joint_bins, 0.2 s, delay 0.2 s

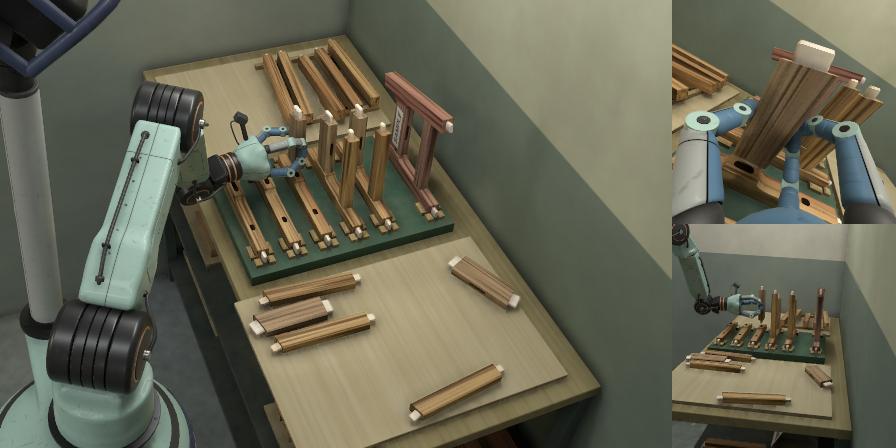R joints -60 61 93 52 -80 70, 483 499 167, 99 15 1, 15 -99 -1, 35, tips 0 -40 147, 7 17 139, -7 17 138. Torso joints 308. Base. Camera -34 -730 1315, 31 62 -72, 92 -39 7

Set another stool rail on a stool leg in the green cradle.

128 131 126 128 127 129 36 128 128 128 128 128 128 128 128 128 128 128 128 128
